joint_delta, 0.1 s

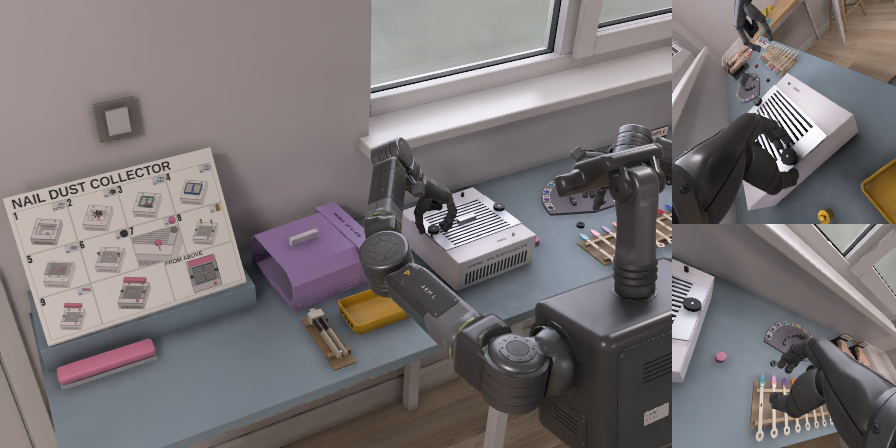R joints 116 68 -82 118 67 -93 71, 519 -330 149, 0 0 -100, 91 -41 0, 38, tips 15 20 124, 23 74 125, 6 74 126, -10 40 66, -21 39 60. L joints 104 11 -73 46 110 -85 -62, 642 19 104, 0 1 -100, 12 99 1, 38, tips 16 -20 124, 24 -73 126, 6 -73 125, -10 -41 64, -22 -40 58. Torso joints 127. Base. Camera -550 809 1099, 75 -34 -57, -43 -90 -2

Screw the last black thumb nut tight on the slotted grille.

R500501500500500501500501t500500500i500501500m500500500r500500500l500500500 L506586448682440651792500t500500500i500499500m500500500r500500501l500500500 B500500500
